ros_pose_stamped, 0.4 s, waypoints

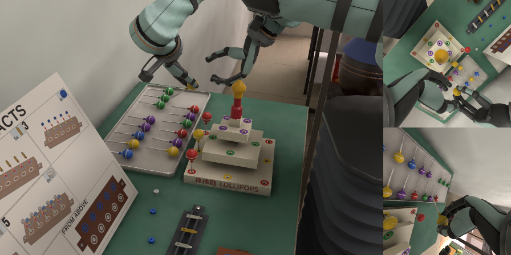R 465 -139 974, -65 -14 -75, 42 -88 -21, 18, tips 12 24 104, 20 55 105, 6 54 105. L 416 -130 1017, 94 -14 -31, 30 -6 95, 32, tips 12 -17 105, 20 -61 105, 6 -62 105. Base. Camera 403 713 1398, 6 -84 -54, -100 -8 2
right_pose: {position: {x: 0.4648, y: -0.1394, z: 0.9744}, orientation: {x: -0.903, y: -0.241, z: 0.356, w: 0.019}}
right_gripper: {position: 0.0181}
right_thumb: {thumb_x: 0.0121, thumb_y: 0.0237, thumb_z: 0.1041}
right_index: {index_x: 0.0202, index_y: 0.0545, index_z: 0.1051}
right_middle: {middle_x: 0.0058, middle_y: 0.0543, middle_z: 0.1052}
left_pose: {position: {x: 0.4160, y: -0.1297, z: 1.0167}, orientation: {x: 0.617, y: 0.524, z: 0.388, w: 0.441}}
left_gripper: {position: 0.0316}
left_thumb: {thumb_x: 0.0123, thumb_y: -0.0172, thumb_z: 0.1045}
left_index: {index_x: 0.0199, index_y: -0.0611, index_z: 0.1048}
left_middle: {middle_x: 0.0055, middle_y: -0.0618, middle_z: 0.1051}
base: {forward: 0.0000, left: 0.0000, turn_left: 0.000}

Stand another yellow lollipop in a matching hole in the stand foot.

right_pose: {position: {x: 0.4655, y: -0.1393, z: 0.9740}, orientation: {x: -0.903, y: -0.240, z: 0.356, w: 0.019}}
right_gripper: {position: 0.0034}
right_thumb: {thumb_x: 0.0128, thumb_y: 0.0356, thumb_z: 0.1010}
right_index: {index_x: 0.0191, index_y: 0.0478, index_z: 0.1032}
right_middle: {middle_x: 0.0056, middle_y: 0.0489, middle_z: 0.1035}
left_pose: {position: {x: 0.4291, y: -0.1336, z: 0.9784}, orientation: {x: 0.618, y: 0.524, z: 0.384, w: 0.443}}
left_gripper: {position: 0.0317}
left_thumb: {thumb_x: 0.0124, thumb_y: -0.0163, thumb_z: 0.1046}
left_index: {index_x: 0.0197, index_y: -0.0615, index_z: 0.1049}
left_middle: {middle_x: 0.0055, middle_y: -0.0611, middle_z: 0.1051}
base: {forward: 0.0001, left: 0.0000, turn_left: 0.000}
